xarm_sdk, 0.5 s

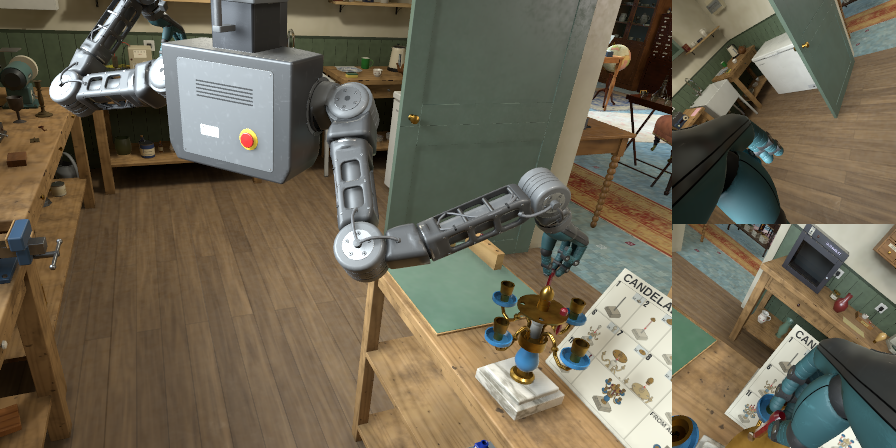R 61 -726 318, -1 0 -100, 74 -67 -1, 7, tips 16 35 124, 24 58 125, 6 56 125, -10 43 56. L 325 501 572, 0 0 -100, -100 0 0, 96, tips 15 12 123, 21 -106 124, 4 -106 125, -13 -107 122. Base. Camera -964 -666 861, 81 36 -46, 43 -90 6
right.set_servo_cartesian([61.5, -726.1, 318.4, -179.6, 0.2, 47.8])
right.set_gripper_position(63)
right.move_thumb(15.6, 35.0, 124.3)
right.move_index(23.8, 57.8, 125.4)
right.move_middle(6.1, 56.4, 125.4)
right.move_ring(-9.9, 43.0, 56.0)
left.set_servo_cartesian([324.9, 501.0, 571.6, 180.0, 0.1, -90.0])
left.set_gripper_position(850)
left.move_thumb(15.0, 12.0, 123.1)
left.move_index(21.1, -105.7, 124.2)
left.move_middle(4.0, -106.2, 125.3)
left.move_ring(-12.6, -106.9, 121.5)
base.move(0.0, 0.0, 0.0)

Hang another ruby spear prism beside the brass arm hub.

right.set_servo_cartesian([62.1, -725.7, 306.6, -179.3, 0.2, 47.6])
right.set_gripper_position(0)
right.move_thumb(16.2, 42.0, 122.1)
right.move_index(23.0, 54.0, 124.1)
right.move_middle(6.0, 53.4, 123.9)
right.move_ring(-9.9, 42.9, 56.5)
left.set_servo_cartesian([324.8, 501.1, 571.9, 180.0, 0.1, -90.0])
